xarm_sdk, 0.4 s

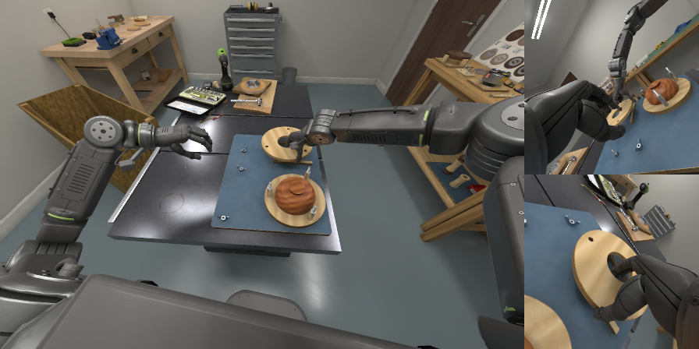R 602 -14 71, 0 0 -100, 87 50 0, 57, tips 12 4 104, 20 74 106, 6 73 105, -8 35 48, -18 34 43. L 444 239 181, 24 -52 -82, -34 74 -57, 30, tips 13 -18 104, 18 -60 105, 4 -61 105, -10 -61 102, -23 -63 92. Base. Camera 130 15 516, 62 11 -78, 18 -98 0
right.set_servo_cartesian([602.1, -14.1, 70.6, 179.9, -0.2, 119.8])
right.set_gripper_position(599)
right.move_thumb(12.4, 4.3, 104.5)
right.move_index(19.6, 74.3, 105.6)
right.move_middle(5.6, 73.2, 105.3)
right.move_ring(-8.1, 34.7, 47.6)
right.move_little(-18.1, 34.3, 43.0)
left.set_servo_cartesian([443.8, 239.0, 180.5, -144.9, 0.0, -155.2])
left.set_gripper_position(315)
left.move_thumb(13.0, -18.3, 104.1)
left.move_index(17.6, -60.4, 105.3)
left.move_middle(3.6, -61.2, 104.9)
left.move_ring(-10.2, -61.4, 101.9)
left.move_little(-22.9, -63.2, 92.1)
base.move(0.0, 0.0, 0.0)

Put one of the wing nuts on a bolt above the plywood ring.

right.set_servo_cartesian([558.1, -17.3, 139.0, 180.1, -0.2, 115.4])
right.set_gripper_position(436)
right.move_thumb(17.5, 53.6, 88.5)
right.move_index(18.4, 48.1, 101.5)
right.move_middle(4.7, 47.0, 98.2)
right.move_ring(-9.0, 36.1, 47.2)
right.move_little(-17.7, 34.1, 43.0)
left.set_servo_cartesian([443.5, 239.1, 180.6, -144.9, 0.1, -155.2])
left.set_gripper_position(317)
left.move_thumb(13.1, -17.8, 104.1)
left.move_index(17.8, -60.9, 105.3)
left.move_middle(3.5, -60.9, 104.9)
left.move_little(-22.9, -63.3, 92.1)
